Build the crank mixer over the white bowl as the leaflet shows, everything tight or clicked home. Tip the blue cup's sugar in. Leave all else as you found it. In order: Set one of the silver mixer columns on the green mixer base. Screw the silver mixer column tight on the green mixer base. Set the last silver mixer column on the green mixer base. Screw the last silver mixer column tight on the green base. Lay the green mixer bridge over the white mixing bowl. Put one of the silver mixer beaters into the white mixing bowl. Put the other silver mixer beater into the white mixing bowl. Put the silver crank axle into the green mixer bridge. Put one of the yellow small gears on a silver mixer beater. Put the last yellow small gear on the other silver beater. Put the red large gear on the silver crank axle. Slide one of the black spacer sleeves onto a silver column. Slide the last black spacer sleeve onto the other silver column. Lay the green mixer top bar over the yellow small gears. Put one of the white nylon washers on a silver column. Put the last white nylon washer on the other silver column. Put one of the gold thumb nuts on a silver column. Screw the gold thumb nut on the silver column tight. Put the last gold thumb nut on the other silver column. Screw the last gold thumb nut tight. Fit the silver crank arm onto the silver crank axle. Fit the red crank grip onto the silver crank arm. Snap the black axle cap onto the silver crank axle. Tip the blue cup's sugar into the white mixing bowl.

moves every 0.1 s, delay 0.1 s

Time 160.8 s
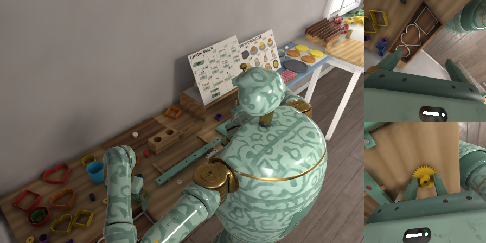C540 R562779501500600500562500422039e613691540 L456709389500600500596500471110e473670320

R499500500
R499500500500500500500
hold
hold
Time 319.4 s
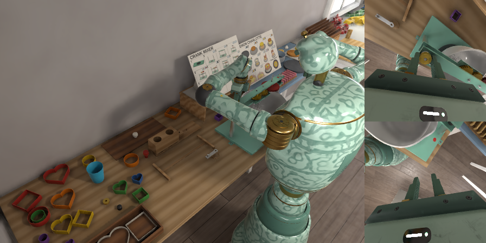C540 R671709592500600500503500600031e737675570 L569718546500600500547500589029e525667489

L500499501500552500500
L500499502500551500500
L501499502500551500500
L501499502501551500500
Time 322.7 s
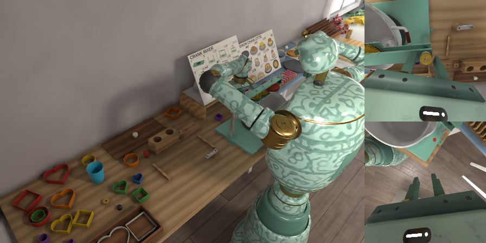C540 R671709592500600500503500600031e737675570 L569718546500600500414500449044e528651488

L500500499501449500500
L500499499501449500500
L500499500500448500500
L500500500500449500500
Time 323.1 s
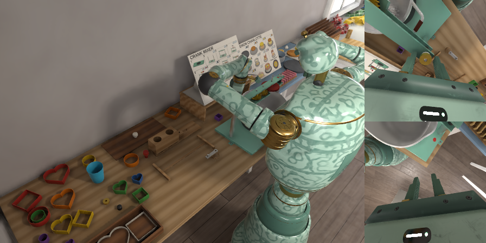C540 R671709592500600500503500600031e737675570 L569718546500600500466500406044e527653488

L501500500500449500500
L501500499500448500500
L500500499500449500500
L500499499500449500500e498510501
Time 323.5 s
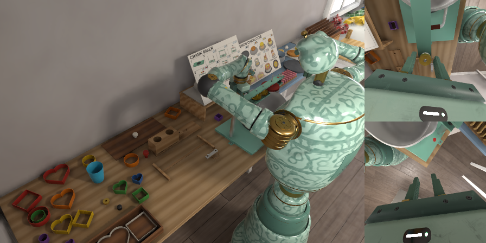C540 R671709592500600500503500600031e737675570 L569718546500600500544500410044e527655488

L500499500500449500500
L500500500500449500500
L500500500500448501500
L500500500500449501500
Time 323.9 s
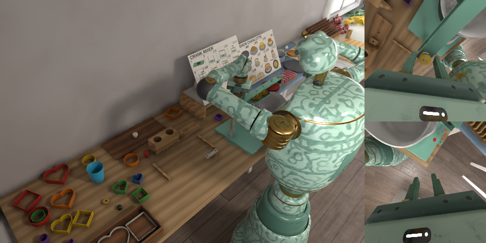C540 R671709592500600500503500600031e737675570 L569718546500600500597499477044e526659488

L501499499500449500500
L500500499500449500500
L500500500500448500500e499513501
L500500500500448500500
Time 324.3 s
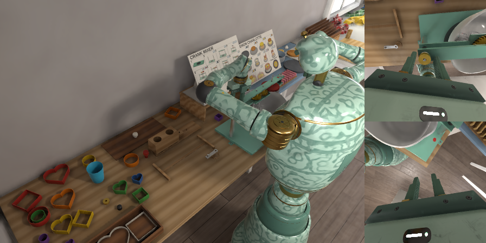C540 R671709592500600500503500600031e737675570 L569718546500600500585500553044e525663489

L500500499500449501500
L500500499500449501500
L501500500500449500500
L501499500500448500500
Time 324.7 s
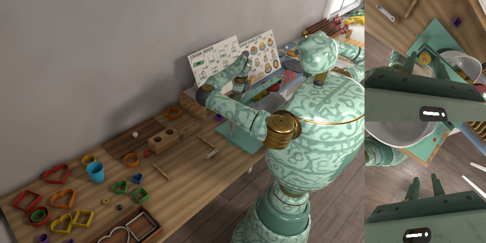C540 R671709592500600500503500600031e737675570 L569718546500600500532500595044e525668489

L500499500500449500500
L500500499500450500500e501516501
L500500499500449500500
L500500500500449500500
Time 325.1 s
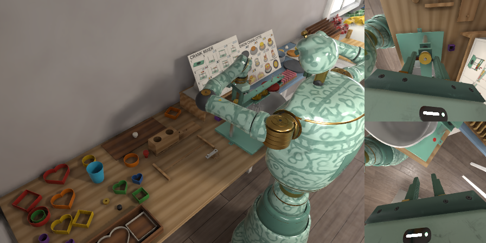C540 R671709592500600500503500600031e737675570 L569718546500600500446500584044e525674490

L500500500500449500500
L500500499500460500460
L501500499500482500460
L501499500500496500473
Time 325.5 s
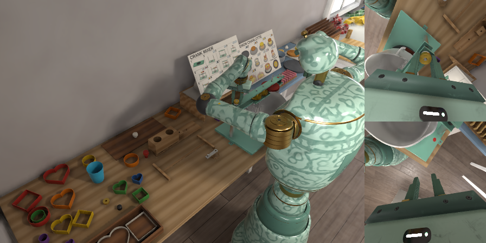C540 R671710592500600500503500600031e737675570 L569718546500600500407500537027e526680490

hold
L501499499500513500500
L501499499500535500500
L500499499500549500500
